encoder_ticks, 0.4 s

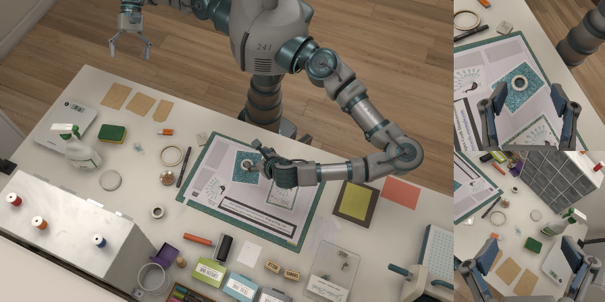R joints 30 72 18 143 -86 84 -9, 379 -272 356, 63 41 -66, 75 -52 41, 96. L joints 69 77 -78 127 -59 64 -63, 307 194 124, -25 -67 -70, -97 23 13, 70. Torso joints 282. Base. Camera 806 540 1298, -34 -33 -88, -64 76 -4
2386,2867,2257,3671,1073,3007,1944,96,2834,2929,1159,3496,1374,2773,1327,70,282,0,0,2048

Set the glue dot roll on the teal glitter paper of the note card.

done
